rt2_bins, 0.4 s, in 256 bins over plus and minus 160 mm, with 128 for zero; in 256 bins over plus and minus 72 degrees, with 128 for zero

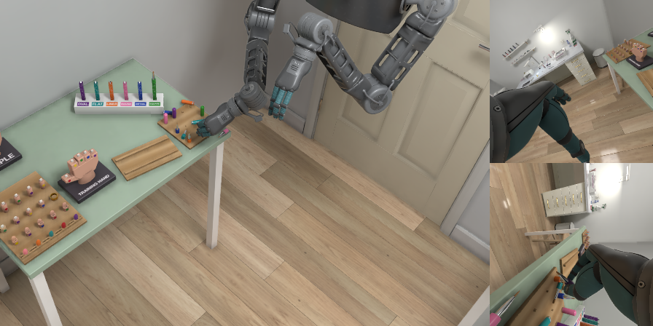R 439 -289 828, 2 -73 -69, 100 1 1, 1, tips 15 35 124, 17 59 125, 6 44 67, -10 40 59. L 460 -3 1138, 0 0 -100, -100 0 0, 96, tips 15 12 123, 21 -106 124, 4 -106 125, -13 -107 122. Base. Camera 1614 468 2301, -58 -29 -76, -51 85 7

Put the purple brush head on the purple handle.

0 128 128 134 128 128 128 255 128 128 128 128 128 128 128 128 127 128 128 127 128 128 128 128 128 128 0 128 128 128 128 128 128 128 128 128 128 128 128 128 128 128
